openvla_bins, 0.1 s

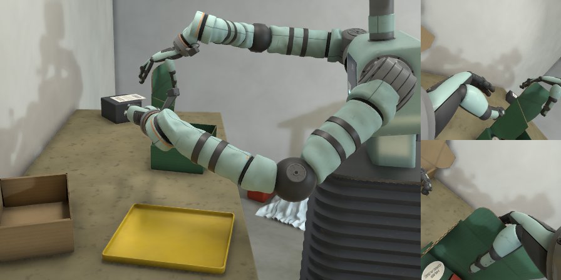R -147 -160 1333, -17 91 36, -97 -23 10, 81, tips 12 -10 103, 18 87 105, 3 89 105. L -160 -78 1193, 16 -20 97, 98 9 -15, 36, tips 13 -14 105, 17 -64 105, 3 -63 105. Base. Camera 537, 4 -94 -34

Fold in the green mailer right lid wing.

128 128 128 128 128 128 255 128 128 128 128 128 128 128 128 128 129 125 124 123 126 127 114 128 128 128 128 128 128 128 128 128 128 128 128
